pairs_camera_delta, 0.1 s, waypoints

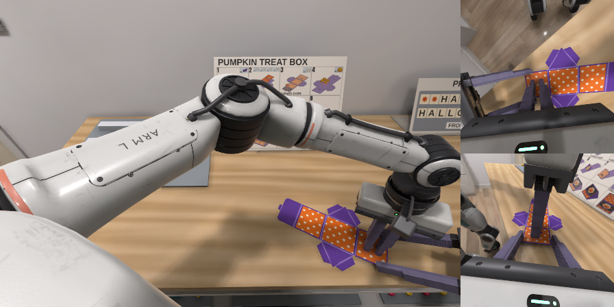R 345 214 475, -73 9 68, 51 -59 63, 75. L 322 209 478, 11 77 63, -86 -25 44, 11. Base. Head 31 43. Camera 499, 0 -73 -68

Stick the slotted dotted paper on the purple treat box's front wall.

R: position x=+0 y=+1 z=+1 rotation rx=-0.2 ry=-0.1 rz=+0.0 grip=-4 | L: position x=-2 y=+7 z=+0 rotation rx=-0.2 ry=+0.4 rz=-0.3 | base forward=+0 left=+0 turn_left=+0.0 | head pan=-0.8 tilt=-0.2
